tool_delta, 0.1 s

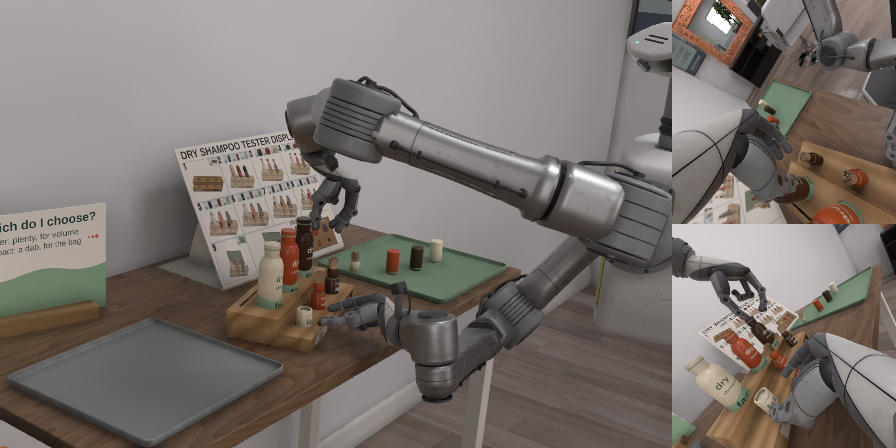R 36 605 1483, -93 27 26, 27 -1 96, 27, tips 14 21 134, 16 81 135, 7 47 80, -11 44 71. L 19 485 1640, -23 97 12, -77 -11 -63, 31, tips 15 -28 134, 26 -75 135, 7 -74 135, -11 -43 71. Base. Camera 1497, 2 28 96, 100 -7 0

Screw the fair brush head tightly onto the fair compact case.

R500495501502500500499t500500500i500501500m500500500r500500500 L490454527487494474499t500500500i500499499m500500500r500500500 B500500500
